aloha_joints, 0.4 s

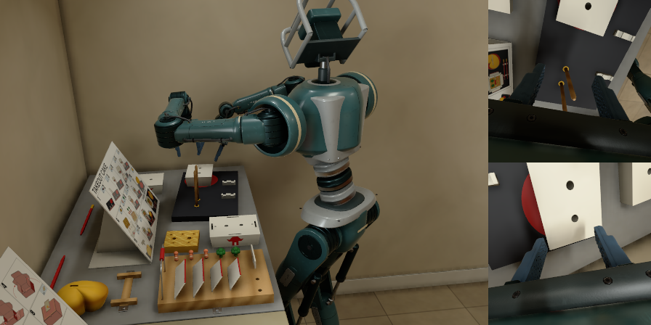R joints 86 15 -104 67 -82 50 90, 592 -2 118, 20 37 -91, 61 67 41, 66. L joints 84 37 -82 86 -90 89 7, 518 159 201, -2 -13 -99, -67 -74 10, 66. Torso joints 437. Base. Camera -769 1216 836, 63 -67 -38, -73 -68 -2
[1.465, 0.638, -1.430, 1.500, -1.566, 1.558, 0.123, 0.60, 1.501, 0.268, -1.820, 1.161, -1.431, 0.868, 1.567, 0.60, 0.437, 0.000, 0.000, 0.000]

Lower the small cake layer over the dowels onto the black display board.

[1.438, 0.582, -1.426, 1.382, -1.570, 1.514, 0.608, 0.60, 1.504, 0.209, -1.842, 0.999, -1.277, 1.004, 1.920, 0.60, 0.437, 0.000, 0.000, 0.000]
